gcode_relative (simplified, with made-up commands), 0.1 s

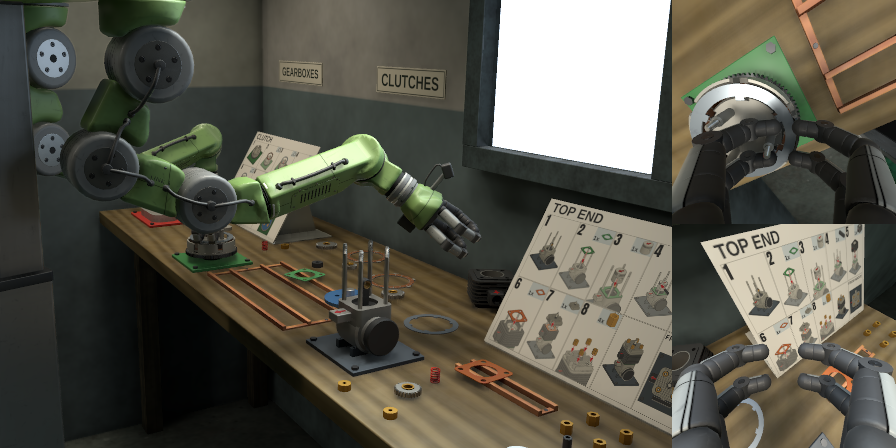R 571 -469 197, 50 -63 -59, -79 -62 0, 28, tips 18 -22 130, 18 22 131, -18 22 131, -18 -22 130. L 527 290 59, 0 1 -100, -71 -70 -1, 10, tips 19 15 131, 18 -11 131, -18 -15 129, -18 13 130. Base. Camera -547 -1222 548, 69 68 -23, 71 -71 1

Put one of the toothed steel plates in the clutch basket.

T1 G91 G1 X0.3 Y0.0 Z-0.2 A0.0 B0.0 C0.0 S27.3
T2 G91 G1 X0.0 Y0.0 Z0.0 A0.0 B0.0 C0.0 S10.4
T2 M100 (thumb) 0.0 2.0 0.0
T2 M100 (index) 0.0 -2.0 0.0
T2 M100 (middle) 0.0 -2.0 0.0
T2 M100 (ring) 0.0 2.0 0.0
